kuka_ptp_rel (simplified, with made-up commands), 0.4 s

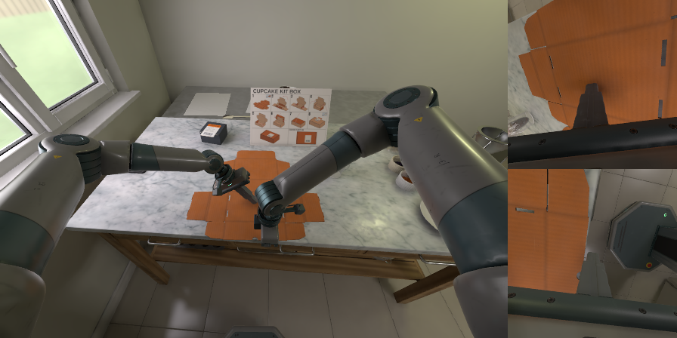R joints 94 13 -127 120 74 -57 21, 433 -43 917, 0 -1 -100, -100 2 0, 0. L joints 80 28 -110 90 103 -36 50, 612 6 918, -1 -56 -83, 0 83 -56, 0. Torso joints 844. Base. Camera 140 1 1571, 71 1 -71, 1 -100 0

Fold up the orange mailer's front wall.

R: PTP_REL {A1 -0.41, A2 0.37, A3 0.48, A4 -2.25, A5 1.35, A6 0.11, A7 -2.89}
L: PTP_REL {A1 -0.41, A2 -0.34, A3 -0.35, A4 -0.54, A5 0.18, A6 0.44, A7 -0.38}
L: GRIP(0.7)
